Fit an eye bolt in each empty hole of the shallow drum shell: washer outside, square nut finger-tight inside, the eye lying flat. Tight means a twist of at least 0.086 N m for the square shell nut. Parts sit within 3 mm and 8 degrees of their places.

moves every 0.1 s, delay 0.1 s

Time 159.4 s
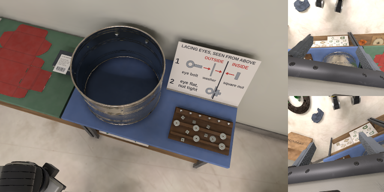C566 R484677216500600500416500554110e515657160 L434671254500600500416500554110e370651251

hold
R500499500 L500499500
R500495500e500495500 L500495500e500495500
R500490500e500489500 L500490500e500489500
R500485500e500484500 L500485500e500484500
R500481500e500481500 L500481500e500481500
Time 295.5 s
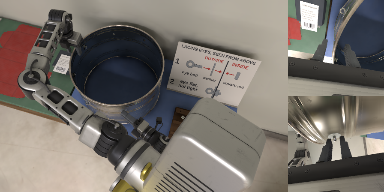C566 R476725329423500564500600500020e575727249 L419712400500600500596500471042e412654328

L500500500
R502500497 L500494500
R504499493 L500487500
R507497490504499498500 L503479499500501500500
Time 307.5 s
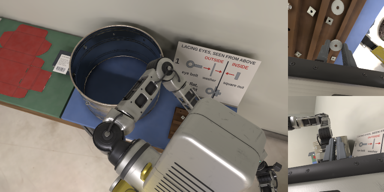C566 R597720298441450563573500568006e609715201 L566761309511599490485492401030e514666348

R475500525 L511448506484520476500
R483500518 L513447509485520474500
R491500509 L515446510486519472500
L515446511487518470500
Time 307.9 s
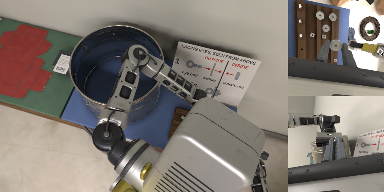C566 R588720308441450563573500568006e607719208 L572737312538584462452483414030e492663358

L514449513489516471500
L512455512491513473500
L509466509494509479500
L505478506496506486500
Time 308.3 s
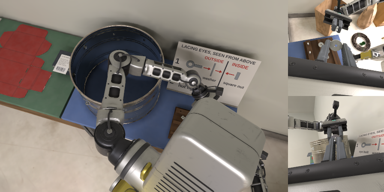C566 R588720308441450563573500568006e607719208 L577716317557557440430496429030e476674359

L503489502
hold
L500500499499500500500
L500501500
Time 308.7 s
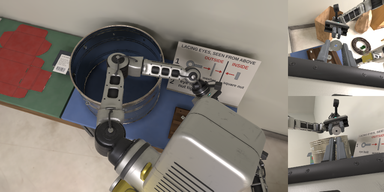C566 R588720308441450563573500568006e607719208 L578712318559550437427500432030e474678359

hold
hold
L502502497
L504504494
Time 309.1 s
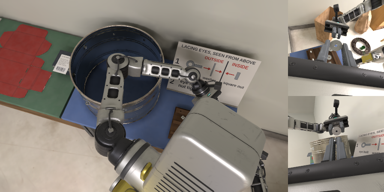C566 R588720308441450563573500568006e607719208 L578712318559550437427500432030e474678359

L508506491
L510508489
L511510488
L511509489e512500499
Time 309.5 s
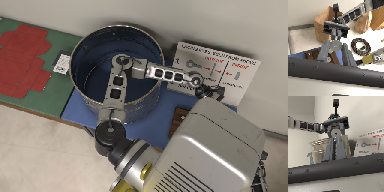C566 R588720308441450563573500568006e607719208 L582715314559550436427500432030e478680358

L509507491
L506505494
hold
hold
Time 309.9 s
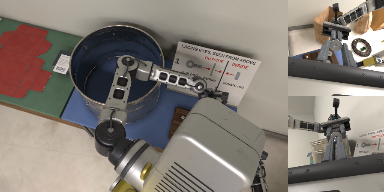C566 R588720308441450563573500568006e607719208 L585718310559550436427500432030e483680358

L500500500
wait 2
L500500499
L501500498
L502501497
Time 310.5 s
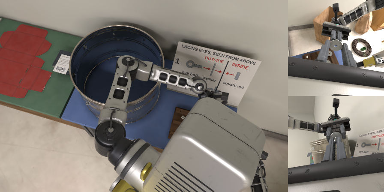C566 R588720308441450563573500568006e607719208 L585718310559550437427500432030e483680358

L503502497
L503502497
L502502497
L502502497
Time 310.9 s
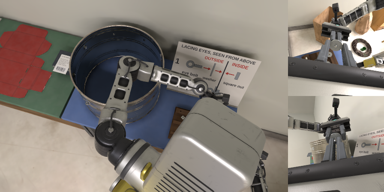C566 R588720308441450563573500568006e607719208 L587719309559550437427500432030e484681357

L503502497
hold
hold
L500500500
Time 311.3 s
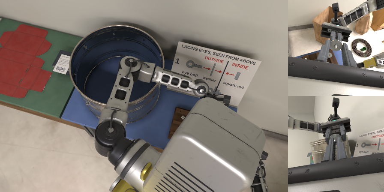C566 R588720308441450563573500568006e607719208 L587719308559550437427500432030e485681357

hold
L500500500500500500514
L500500500500500500512
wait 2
R501500499 L500500501
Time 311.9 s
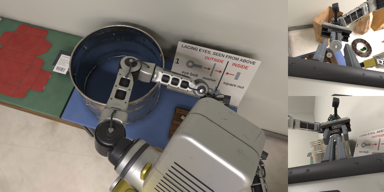C566 R588720308441450563573500568006e607719208 L587719308559550437427500432042e485681357

R507500493 L498498503
R513500487 L495496505
R515500484 L492495509502501500500
R515500485 L490498513506503500500
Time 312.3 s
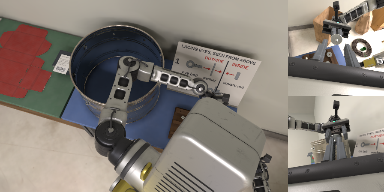C566 R591720304441450563573500568006e608718206 L586718309559550437427500432042e484681357

R509500491 L492509515513507499500
R503500497 L495523516521512499500
L500536516529518500500
L504545516534523501500
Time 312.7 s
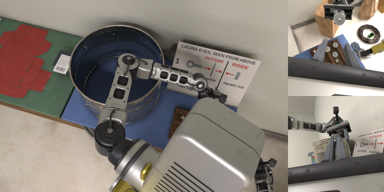C566 R595720301441450563573500568006e609717203 L583725316551564443418517445042e483678358

L505548515535527503500
L504547515534529505500
L501544513531531507500e544494484
L499539510529532509500
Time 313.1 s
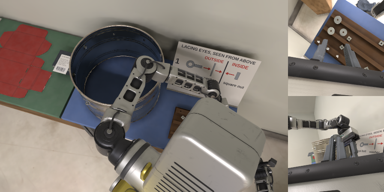C566 R595720301441450563573500568006e609717203 L585746323528590466404529497042e499676354

L498533507526531510500
L497528505522528511500
L497520504515521509500
L498512502509514506500
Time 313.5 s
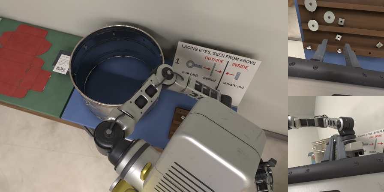C566 R595720301441450563573500568006e608716203 L584760326504600494412507547042e516675345

L499506501505507503500
hold
hold
hold
L500508499500499500482
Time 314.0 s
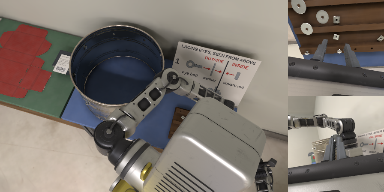C566 R595720301441450563573500568006e608716203 L584762326500600500416500555042e520676341

L500516499
L499522499
L500522500500501500500
L500517499
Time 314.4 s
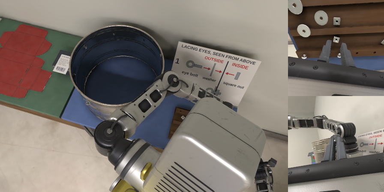C566 R595720301441450563573500568006e608716203 L583768326500600500416500554024e521679340

L500510500500500500500
hold
L500501500
hold
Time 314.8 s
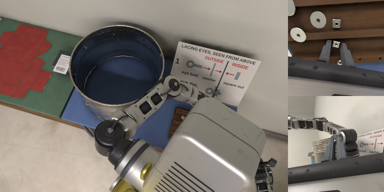C566 R595720301441450563573500568006e608716203 L583773326500600500416500555024e522683338

hold
L500500500500500500475
hold
hold
hold
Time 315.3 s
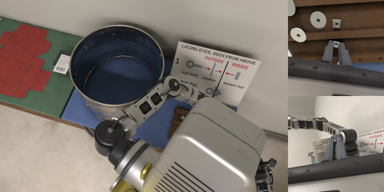C566 R595720301441450563573500568006e608716203 L583773326500600500416500555015e522683338

L500498500
L500495500499498500500
L500489500498494499500
L501481500497487497500
L500472500495478496500
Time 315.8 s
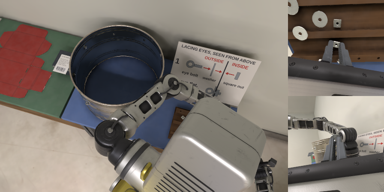C566 R595720301441450563573500568006e608716203 L583771326501600499414501551015e521682339

L498466500493469495500
L493463502490462494500
L489463505487458494500e464478525
R496500502 L484464508485456495500
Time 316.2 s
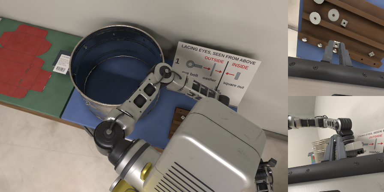C566 R595720301441450563573500568006e608716203 L582756326511599491401512508015e512674348

R489501506499499498500 L479466510484456496500
R477503513497498497500 L477467511482457498500
R466504522496497495500e499502513 L476467511480458499500
R457506527495496494500e499502518 L476467511479459500500
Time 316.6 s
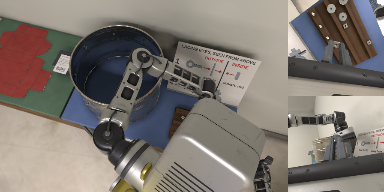C566 R587721305438454563572500570006e608718206 L573739331528593478424509436015e487665359

R451506530494495493500 L476467512477460501500
R449506531493495493500 L476468512475461502500
R449506531493495492500 L476467512474462503500
R449507531494495492500 L476466511473464504500
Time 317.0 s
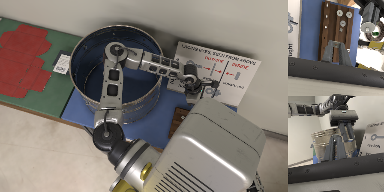C566 R569723317430464562567499574006e607720214 L563726336541586470468483407015e471663360

R449507531494495493500e495501519 L475466511471465505500e458493492
R450507531493496493500e492498537 L475467512469466507500
R452506530494496493500e490495540 L476466512468467508500
R457504527495496494500 L475468512467469508500
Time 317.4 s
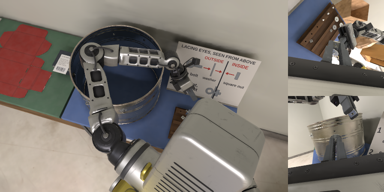C566 R546726331423478560561500579006e603721229 L552711341554574461521443421015e451660357

R464502523496498496500 L474470512466471508500
R474500518498499498500 L472474512465472510500
R484499511 L468481512464474511500
R492499505 L465488513463476511500
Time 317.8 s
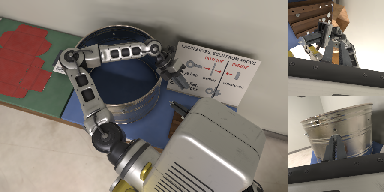C566 R531727341419486557558500582006e597719243 L541698347565560453556421476015e436660351

L463493514461478511500
L461496514460480512500
L461498514460481513500
L461499513460484514500
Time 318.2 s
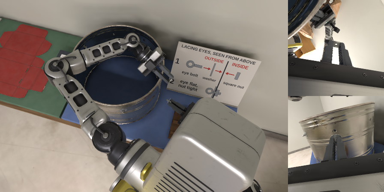C566 R529727343419486557558500582006e596720244 L524693353573543447567438542015e424663343

L463501513459486514500
L468507511458488514500
L475514509457490515500
L483523507458492515500
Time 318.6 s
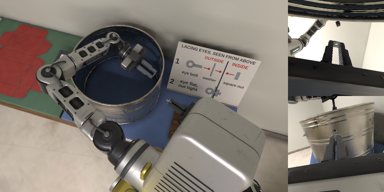C566 R529727343419486557558500582006e596720244 L508694359578524443560493580015e419664338

L490532505459494514500
L495537503463495513500
L497539502471497511500e520509518
L499538501480499507500
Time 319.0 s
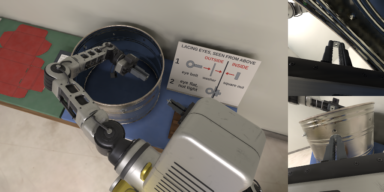C566 R529727343419486557558500582006e596720244 L503709361581504442545559567015e426668344

L500533501489499504500
L500526500495499502500
L500517500
L500510499
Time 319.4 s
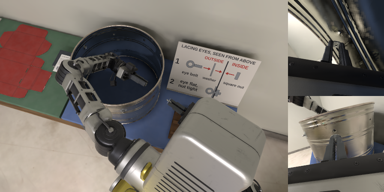C566 R529727343419486557558500582006e596720244 L502722362582500442541571558015e432672348

hold
hold
L500500500
hold
R497499502499500499500 L502500499
